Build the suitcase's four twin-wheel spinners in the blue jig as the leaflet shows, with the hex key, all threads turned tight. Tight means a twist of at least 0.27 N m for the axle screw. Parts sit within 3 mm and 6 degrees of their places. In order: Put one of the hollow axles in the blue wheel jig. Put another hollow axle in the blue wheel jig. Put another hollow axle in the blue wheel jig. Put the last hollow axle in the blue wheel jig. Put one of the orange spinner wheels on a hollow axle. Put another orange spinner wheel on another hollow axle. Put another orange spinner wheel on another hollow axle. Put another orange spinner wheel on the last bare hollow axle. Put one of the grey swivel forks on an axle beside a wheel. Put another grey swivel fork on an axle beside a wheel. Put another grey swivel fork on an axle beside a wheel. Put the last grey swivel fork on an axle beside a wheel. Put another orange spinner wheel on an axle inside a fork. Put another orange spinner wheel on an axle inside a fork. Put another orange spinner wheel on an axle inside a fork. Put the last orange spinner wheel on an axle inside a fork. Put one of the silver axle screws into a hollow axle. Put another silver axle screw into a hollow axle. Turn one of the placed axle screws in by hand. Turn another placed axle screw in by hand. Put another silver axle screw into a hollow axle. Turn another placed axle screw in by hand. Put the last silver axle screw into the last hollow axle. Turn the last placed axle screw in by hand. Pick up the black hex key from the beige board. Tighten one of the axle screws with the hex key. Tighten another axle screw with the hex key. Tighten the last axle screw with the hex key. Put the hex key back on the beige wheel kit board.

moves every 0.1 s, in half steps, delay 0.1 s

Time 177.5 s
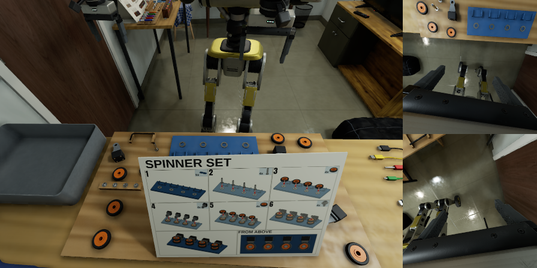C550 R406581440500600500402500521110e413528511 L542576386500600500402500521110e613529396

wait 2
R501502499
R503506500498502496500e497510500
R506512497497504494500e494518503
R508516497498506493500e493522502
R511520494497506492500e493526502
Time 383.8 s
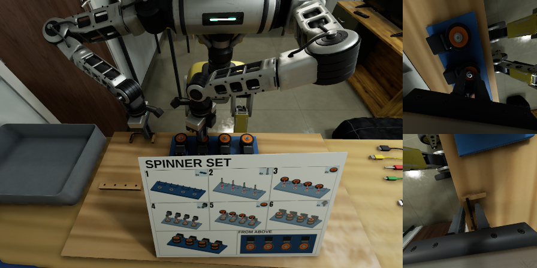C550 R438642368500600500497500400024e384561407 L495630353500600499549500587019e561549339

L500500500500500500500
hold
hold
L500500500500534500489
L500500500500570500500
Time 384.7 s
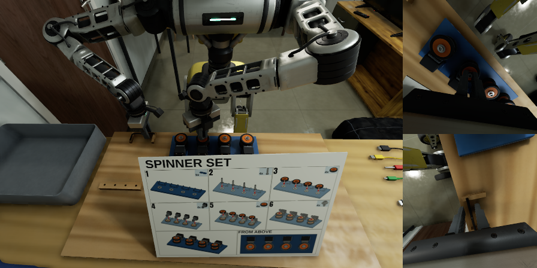C550 R438642368500600500497500400024e384561407 L495630353500600500591500542009e560548339

L500500500499620501500
L500500500500620500500
L499500499500620500500
L499500501499620501500
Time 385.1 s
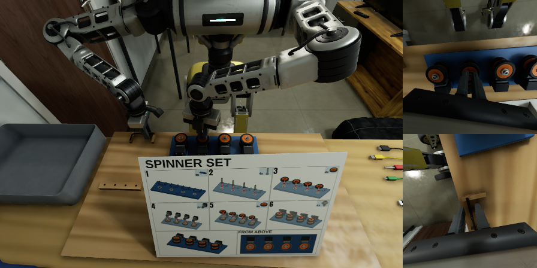C550 R438642368500600500497500400024e384561407 L495630353500600500590500456009e560548339

L499500501499618501500
L500500500500618500500e500494500
L500500500500620500500
L500500500500620500500
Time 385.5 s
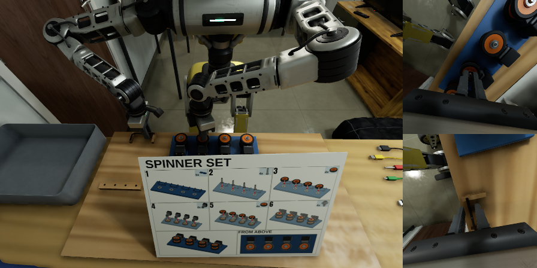C550 R438642368500600500497500400024e384561407 L495630353499600500524500403009e560547339

L500500500499620501500
L500500500499620501500
L500500500500618500500
L500500500500618500500
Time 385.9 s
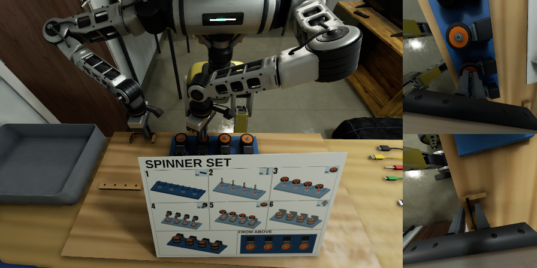C550 R438642368500600500497500400024e384561407 L495630353499600500441499420009e560547339

L500500500500620500500e500494500
L500500500499620501500
L500500500499620501500
L500500500500620500500
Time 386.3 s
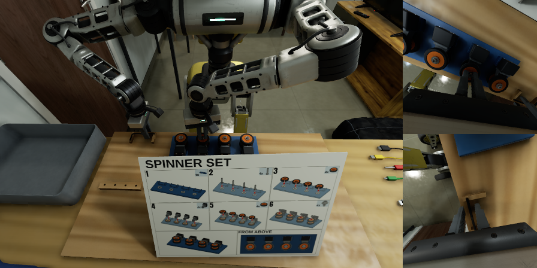C550 R438642368500600500497500400024e384561407 L495630353499600501400499494009e560547339

L500500500500618500500
L500500500499618501500
L500500500499620501500
L500500500500618500500
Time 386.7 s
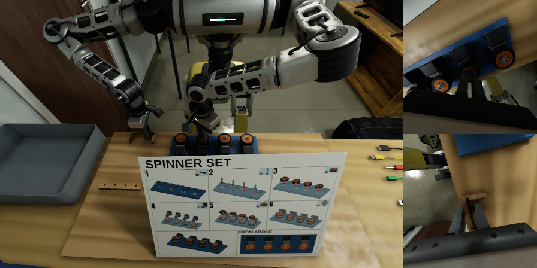C550 R438642368500600500497500400024e384561407 L495630353500600501431499572009e560547339

L500500500500604500500e493492502
L499500501499586501500
L500500500499550501500
L500500500500518500500
